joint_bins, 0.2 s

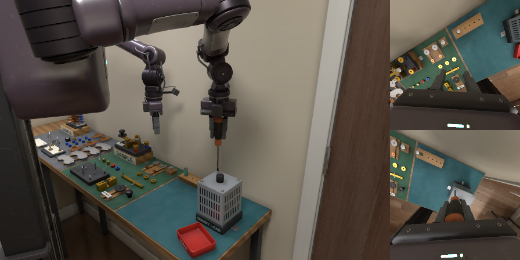R joints 99 -8 -117 73 -65 16 116, 473 86 295, 0 0 -100, 83 -55 0, 29. L joints 93 84 -120 125 -68 -15 -57, 313 341 248, 0 0 -100, -9 -100 0, 44. Torso joints 947. Base. Camera 116 -721 647, 30 88 -36, 94 -33 -1

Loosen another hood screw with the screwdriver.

138 125 115 135 144 137 61 1 128 128 128 128 128 128 128 103 128 128 128 128
